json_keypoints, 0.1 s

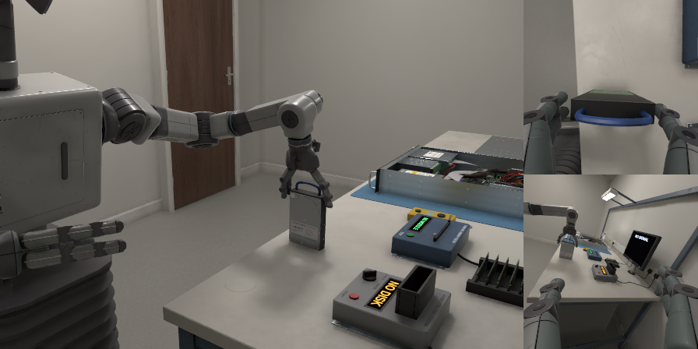R 483 -114 1102, 36 93 -7, 87 -31 39, 126, tips 0 -75 146, 12 74 147, -12 74 147. L 395 591 939, 2 23 -97, 100 -8 0, 119, tips 0 69 146, 12 -68 147, -12 -68 147. Camera 979 -447 1358, -55 78 -29, 82 58 0
{"right": {"points": [440.0, -225.5, 1110.3, 419.4, -91.5, 1073.5, 546.6, -136.1, 1129.8], "thumb": [0.0, -74.9, 145.6], "index": [11.5, 73.6, 146.7], "middle": [-11.5, 73.6, 146.7]}, "left": {"points": [392.7, 564.0, 1055.5, 464.5, 585.6, 938.7, 325.6, 597.0, 938.6], "thumb": [0.0, 68.6, 145.6], "index": [11.5, -67.8, 147.0], "middle": [-11.5, -67.8, 147.1]}}

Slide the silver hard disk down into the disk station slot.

{"right": {"points": [440.0, -225.8, 1110.0, 419.5, -91.7, 1073.3, 546.6, -136.4, 1129.7]}, "left": {"points": [394.1, 584.4, 1058.7, 464.0, 586.6, 939.1, 325.9, 597.8, 938.8], "thumb": [0.0, 68.5, 145.6], "index": [11.5, -67.7, 147.0], "middle": [-11.5, -67.7, 147.2]}}
